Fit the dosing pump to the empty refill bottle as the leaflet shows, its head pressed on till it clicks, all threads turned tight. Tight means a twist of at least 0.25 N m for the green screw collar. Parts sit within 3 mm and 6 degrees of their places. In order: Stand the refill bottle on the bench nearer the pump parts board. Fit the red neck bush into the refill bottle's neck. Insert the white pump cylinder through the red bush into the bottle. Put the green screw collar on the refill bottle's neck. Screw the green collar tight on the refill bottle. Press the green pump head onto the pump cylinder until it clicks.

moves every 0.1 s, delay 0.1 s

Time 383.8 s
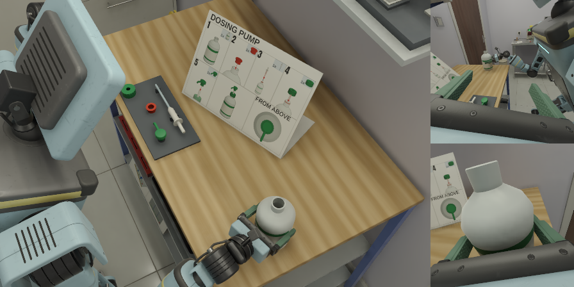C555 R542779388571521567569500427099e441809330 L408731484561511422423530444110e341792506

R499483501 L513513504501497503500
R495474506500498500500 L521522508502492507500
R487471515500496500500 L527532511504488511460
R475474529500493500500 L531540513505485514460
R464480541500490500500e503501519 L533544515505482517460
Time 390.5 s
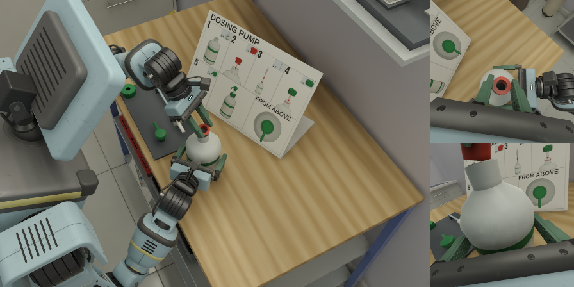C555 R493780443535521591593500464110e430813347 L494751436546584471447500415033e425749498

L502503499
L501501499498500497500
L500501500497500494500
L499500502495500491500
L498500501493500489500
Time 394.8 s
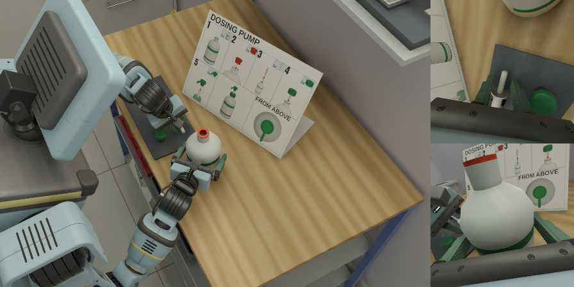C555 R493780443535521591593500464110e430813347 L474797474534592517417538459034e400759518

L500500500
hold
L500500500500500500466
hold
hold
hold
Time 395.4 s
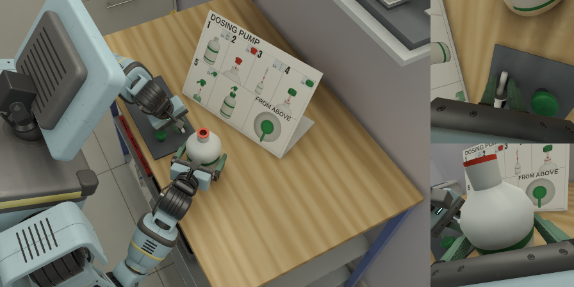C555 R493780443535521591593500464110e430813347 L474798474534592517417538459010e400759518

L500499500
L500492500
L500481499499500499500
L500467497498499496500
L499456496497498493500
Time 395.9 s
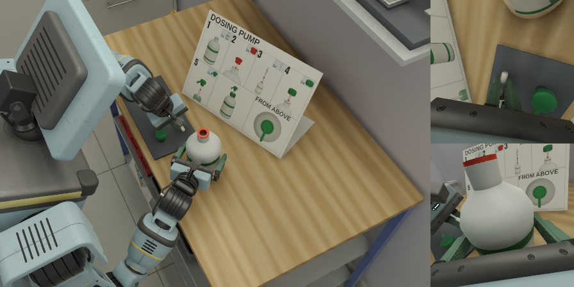C555 R493780443535521591593500464110e430813347 L474792474535592516418539458010e401756519

L497446492495497487500
L496441487491496482500
L497439483487495479500
L498440480484495477500
L500442478480497476500
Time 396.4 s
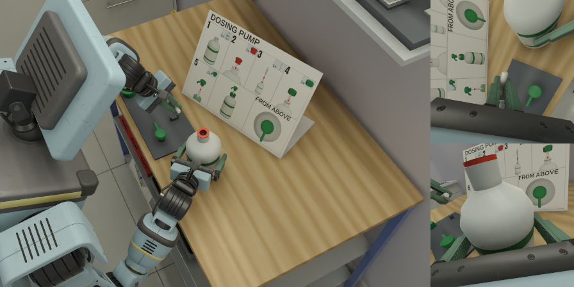C555 R493780443535521591593500464110e430813347 L473761467561579505436553444010e398750522

L503443477477498477500
L506444477474500479500
L508445475472502480500
L511445475471504481500
L515446475470505483500
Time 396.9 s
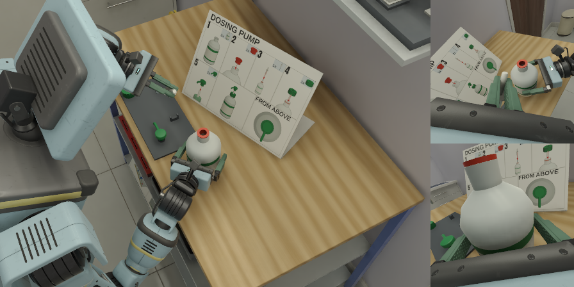C555 R493780443535521591593500464110e430813347 L475729454586544475456541420010e399754520

L520446476469507486500
L525448475470509488500
L529457476474509491500
L531467478480507494500
L527483483489504497500
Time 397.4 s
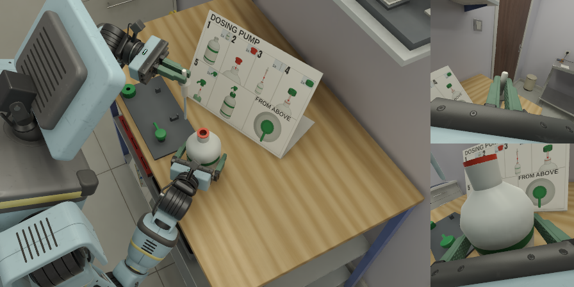C555 R493780443535521591593500464110e430813347 L487702441586505450449505414010e414760506

L519497489
L510502495
hold
hold
hold
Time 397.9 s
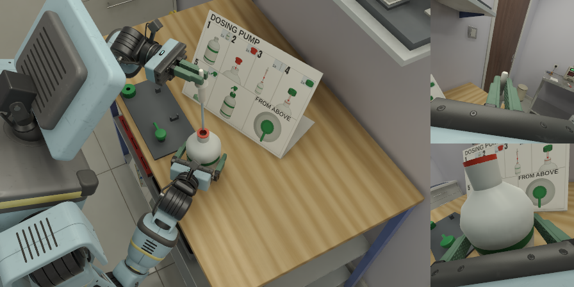C555 R493780443535521591593500464110e430813347 L494700436585500448448500415010e417761503

L500505499500501500500
L500510499
L500513499
L500512500
L500507500
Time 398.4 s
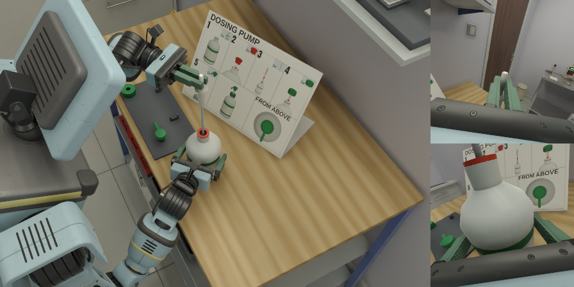C555 R493780443535521591593500464110e430813347 L494704436585500447447500415010e415764502

hold
hold
hold
L500508500
L500519500
L500531501
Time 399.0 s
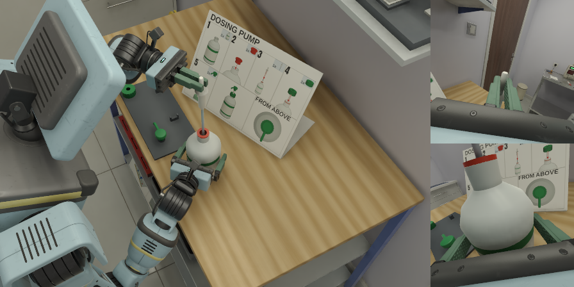C555 R493780443535521591593500464110e430813347 L494708436585500447447500415010e413768502

L500540501
L500544500e476527499
L499543500e476524500
L499535500
L500526500
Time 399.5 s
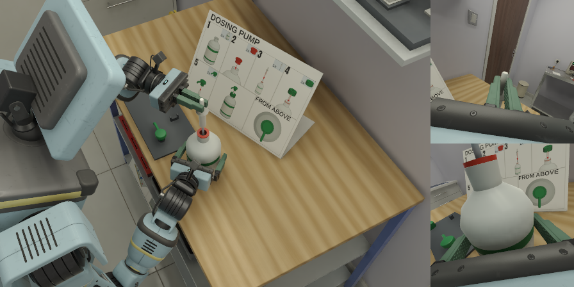C555 R493780443535521591593500464110e430813347 L493729436585500447447500415010e401782502

L500523500
L500525500
L500528500
L500529500
L500523500
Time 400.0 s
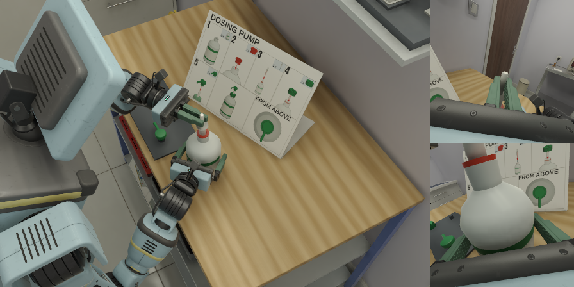C555 R493780443535521591593500464110e430813347 L493743436585500447447500415010e393789500

L500515500
L500508500
L500507500501500502500
L501507500
hold
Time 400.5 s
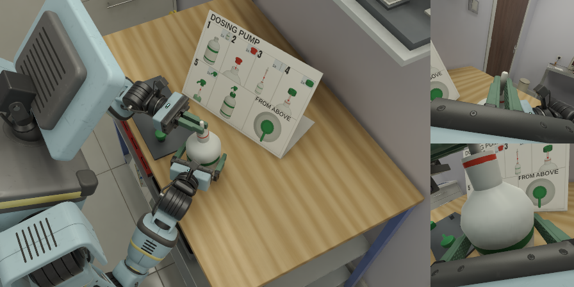C555 R493780443535521591593500464110e430813347 L493747436585499447447500415010e391790500

L500500500500500500500
hold
hold
hold
hold
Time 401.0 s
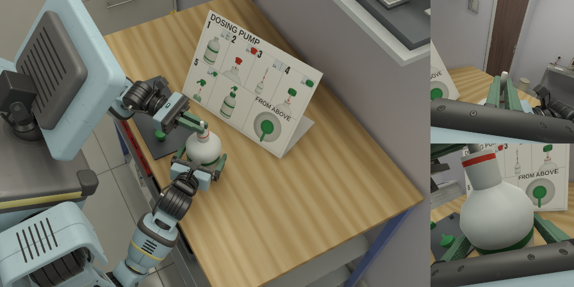C555 R493780443535521591593500464110e430813347 L493747436585499447447500415010e391790500

hold
hold
hold
L500500500500500500522
hold
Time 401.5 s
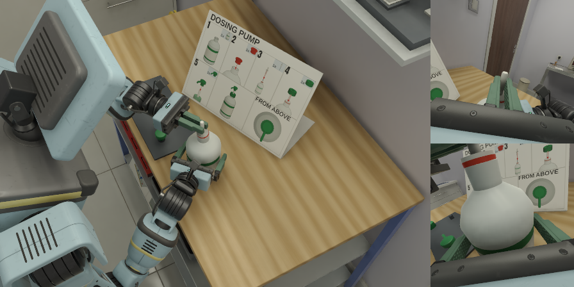C555 R493780443535521591593500464110e430813347 L493748436585499447447500415015e391790500

hold
hold
hold
hold
L494500504501500501500
L486500509502500502500
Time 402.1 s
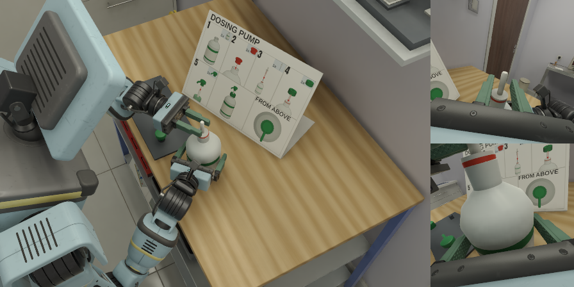C555 R493780443535521591593500464110e430813347 L492748437585500447447500415032e391790500

L478500517506500504500
L473502525511501508536
L469508535517502511500
L465514542522503514500
L464518545524504516500
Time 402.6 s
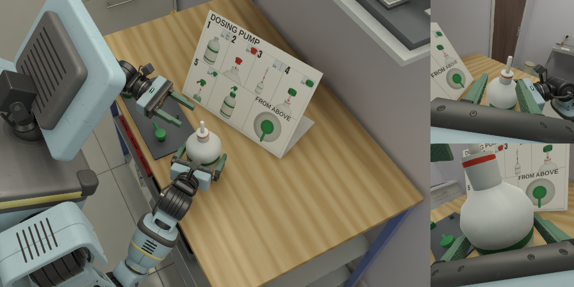C555 R493780443535521591593500464110e430813347 L477751453582527449444513418068e377775520

L464520546524505516500
L463522547523506517500
L463523547523507518500
L463523547523509518500
L463524547522510518500
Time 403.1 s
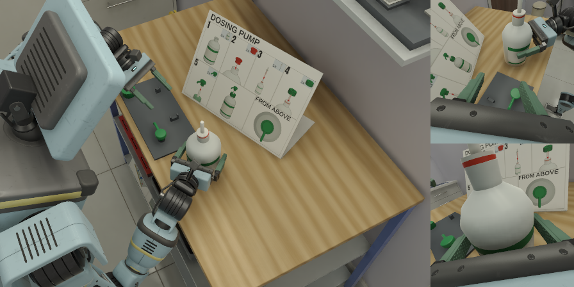C555 R493780443535521591593500464110e430813347 L457763479561570462429527435068e360755532

L462525546521511519500
L462526546521511520500e487482504
L463526546520512521500e492486503
L463527545518513522500e496493501
L466527540516512521500e499498500
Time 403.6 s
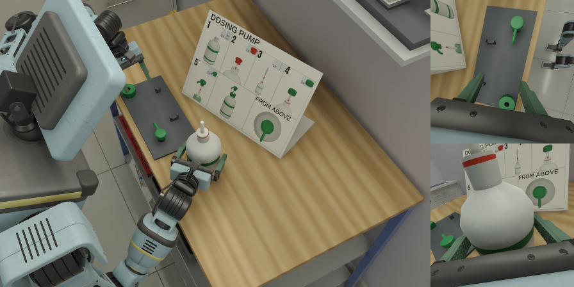C555 R493780443535521591593500464110e430813347 L437777504523596485409516463068e353746534

L471526534514511519500e501499500
L481523523510508514500
L490517512507505509500
L496510505503503505500
L499503501501501502500
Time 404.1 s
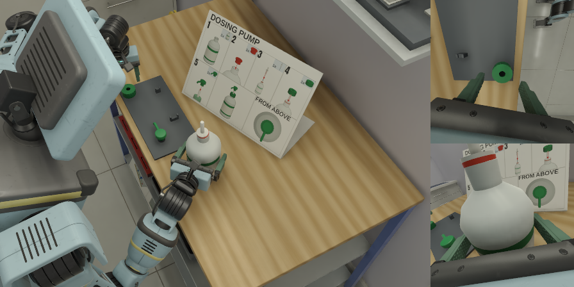C555 R493780443535521591593500464110e430813347 L427787515500600500403500477068e353747534

hold
hold
L500506500
L501513500
L501520499
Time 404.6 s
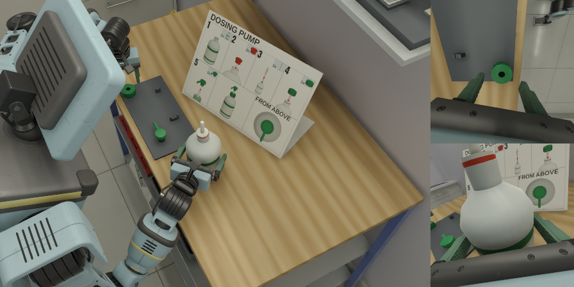C555 R493780443535521591593500464110e430813347 L427790515500600500403500477068e353748533

L501524499
L500522499
L500516500
L500508500
L500502500
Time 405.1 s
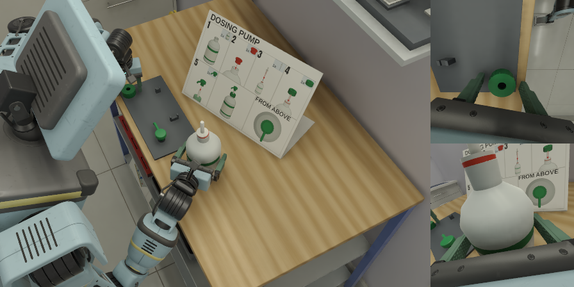C555 R493780443535521591593500464110e430813347 L428800515500600500403500477068e353751533

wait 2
R500500500500500500497 L500500500500500500460
L500500500500500500460
L500500500500500500460
R500500500500500500497 L500500500500500500460
L500500500500500500490
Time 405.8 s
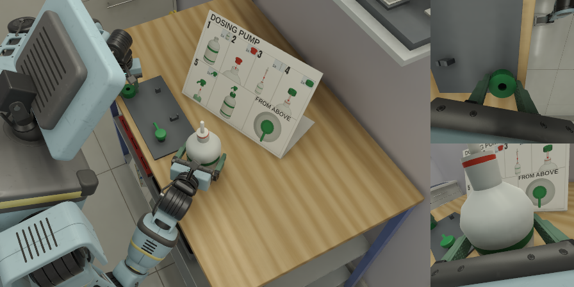C555 R493780443535521591593500464104e430813347 L428800515500600500403500477045e353751533

R500500500500500500497 L500500500500500500490
L500500500500500500490
R500500500500500500497
hold
R500500500500500500497
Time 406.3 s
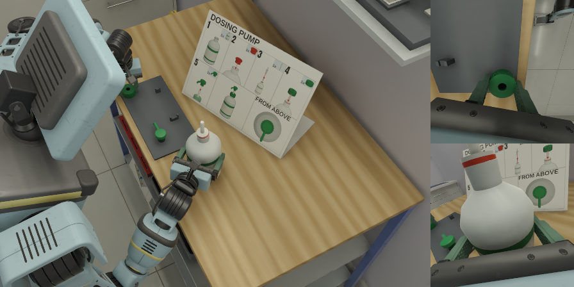C555 R493780443535521591593500464099e430813347 L428800515500600500403500477045e353751533

hold
hold
L500495500
L500486500
L501473499
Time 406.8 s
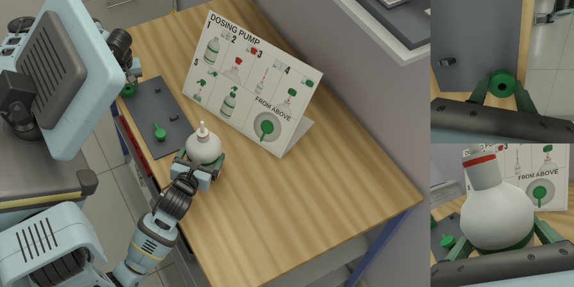C555 R493780443535521591593500464099e430813347 L428797515500600500403500477045e353750533

L502459496
L505449490500499500500
L508443483500498500500e524482504
L512442476500494500500e531471504
L515445471499488500500e533462502
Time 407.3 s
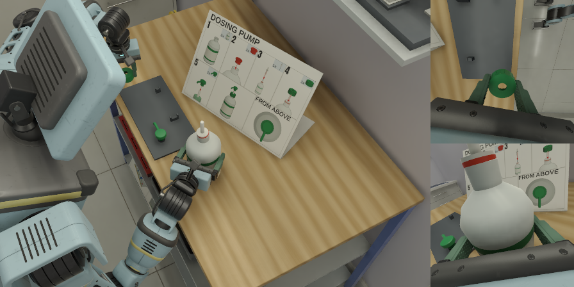C555 R493780443535521591593500464099e430813347 L431769508500600501404501473045e363741535

L518451466499482500500e533455499
L521455462499477500500e536451494
Re500501500 L523459458499473500500e535449489
L525463456500470499500e534446483
L527467455500468499500e532444477
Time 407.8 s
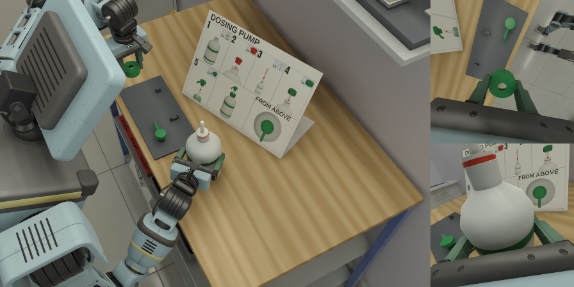C555 R493780443535521591593500464099e430813347 L442745486500600500426500433045e383714530

L528470454499465499500e533453473
L529474453499463499500e537465469
L531479451500462500500e539473466
L533482450500460500500e539473460
L535485450500458499500
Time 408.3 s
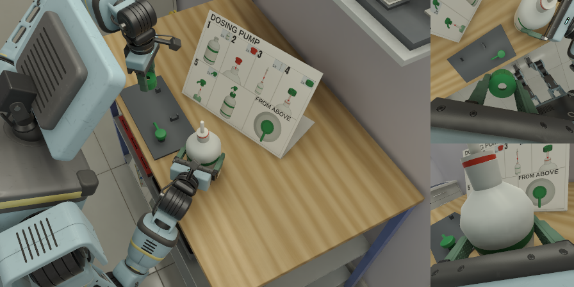C555 R493780443535521591593500464099e430813347 L459732460499600500487500401045e404693511

L537490450499457499500
L539495451499457500500
L540503456500460500500
L540512463500464499500
L533517476500474499500
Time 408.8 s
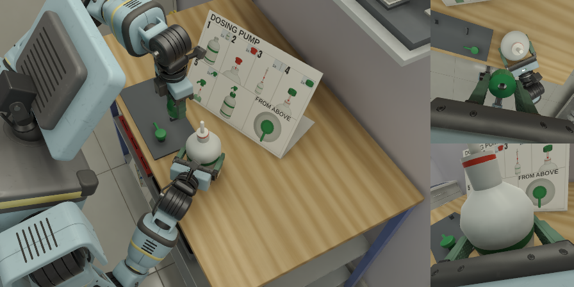C555 R493780443535521591593500464099e430813347 L480731434499600500560501420045e422687484

L522518492500488499500
L511514501
L504506502
hold
hold
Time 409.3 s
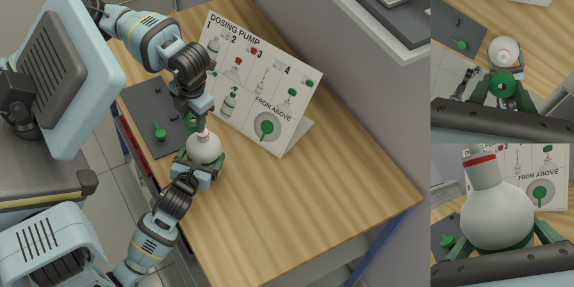C555 R493780443535521591593500464099e430813347 L486737432500600500568500427045e425690480

hold
L502504503
L505508507500500501500
L508507510
L510505511499500501500
L509506511
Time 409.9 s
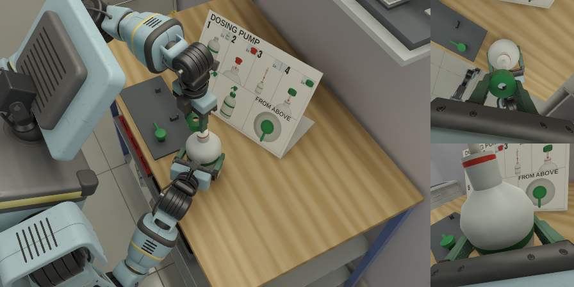C555 R493780443535521591593500464099e430813347 L489739435499600500568500427045e427693480

L507508509
L504511505
L502513501
L500513500
L500512500
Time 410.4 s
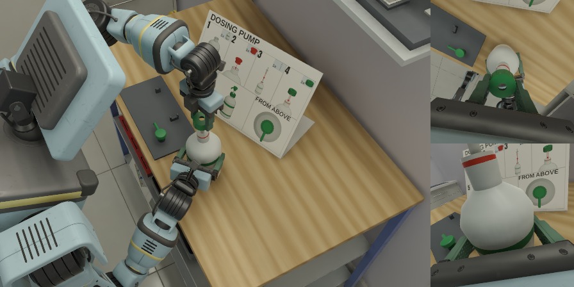C555 R493780443535521591593500464099e430813347 L491745438499600500568500427045e428696482

L500510500
L500508500
hold
L500501500
hold
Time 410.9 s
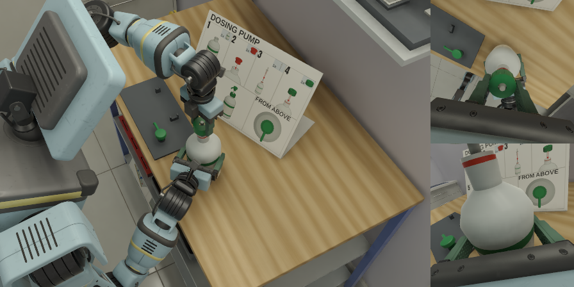C555 R493780443535521591593500464099e430813347 L491749438499600499568500427045e428698482

hold
L500504500
L500508500
L500510500
L500510500
L500509500
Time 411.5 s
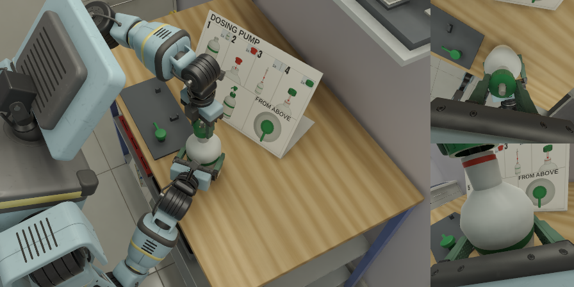C555 R493780443535521591593500464099e430813347 L491753438499600499568500427045e429699483

L500507500
L500507500
L500509500500502500500
L500510500500512501500
L500510500501525502500
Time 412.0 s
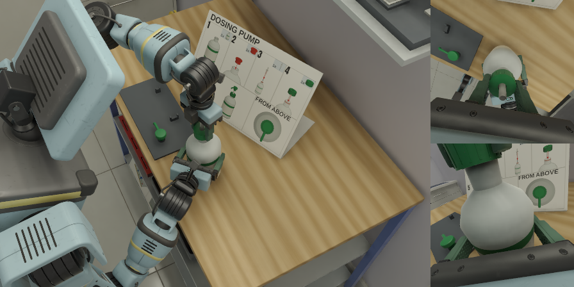C555 R493780443535521591593500464099e430813347 L491755438501600500563499422045e429700484

L500510499501541502500
L499507499500552501500
L499507499500557501500
L499507499500558501500
L499508498500558501500
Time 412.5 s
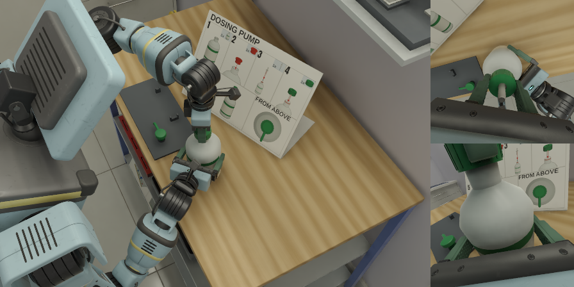C555 R493780443535521591593500464099e430813347 L491755438499600501475501403045e430705484

L498508498500558501500
L498508499500558501500
L498508499500558501500
L498508499500558501500
L498508499500559501500e502507502
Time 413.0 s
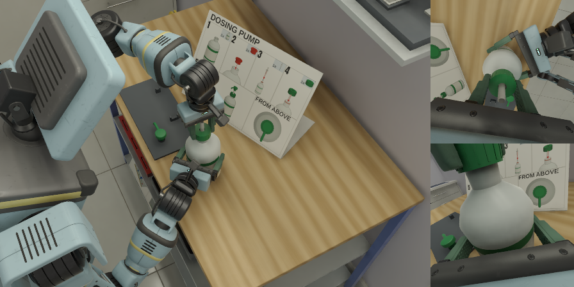C555 R493780443535521591593500464099e430813347 L491755438501600502403501477045e431709486

L498508499500559501500e501507503
L498508499500558501500e501508503
L498508500500558502500
L498508500500558502500
L498508500500558502500
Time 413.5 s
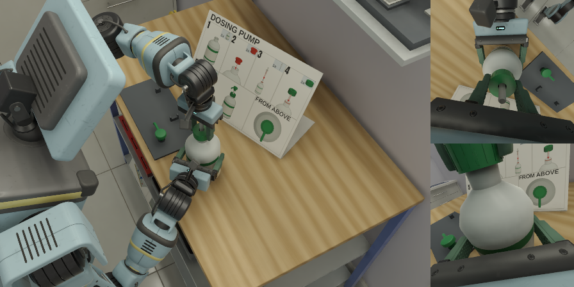C555 R493780443535521591593499464099e430813347 L491755438502600501434501576045e431711487

L498508500500558502500
L498508501500558502500
L498508501500557502500
L498508500500549502500
L498508500500537502500
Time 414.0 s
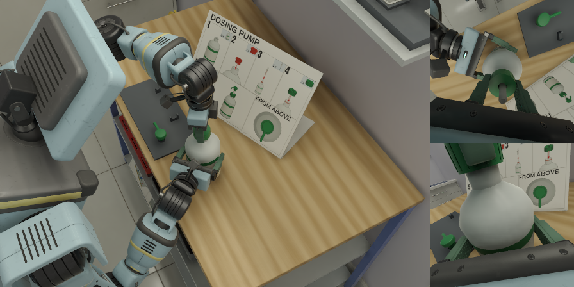C555 R493780443535521591593499464099e430813347 L491755438502600499531500595045e432714487

L498505500500521502500
L498502501500508502515
hold
hold
hold
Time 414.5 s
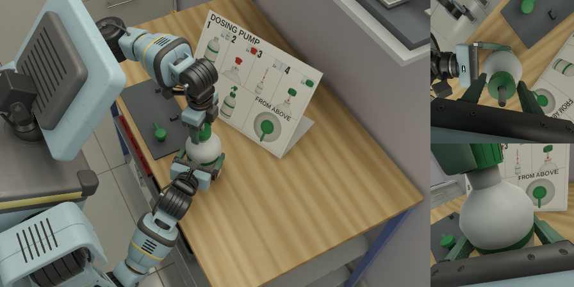C555 R493780443535521591593500464099e430813347 L491756439501600499548500587060e432715487

L500499499500498500500
L500499499500488500500
L500500500500475500500
L500500500500460500500e498493500
L499500500500449500500
